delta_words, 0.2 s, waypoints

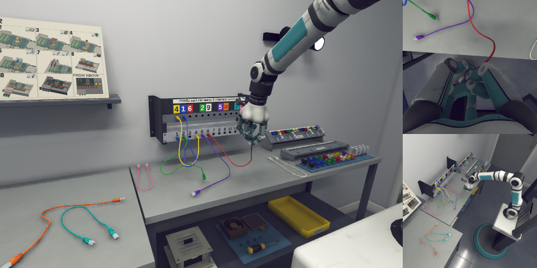R 184 236 769, -8 97 22, 90 16 -40, 10, tips 0 -1 135, -14 5 115, 7 15 140, -8 21 143, 21 7 90. Base. Camera 1308, 0 27 96, 100 -2 0

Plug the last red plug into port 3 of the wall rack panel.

R right 49 down 44 away 10 tipnear 2 cw 4 tipright 1 close 10t500517482i495502492m495485490r503485493l500499503
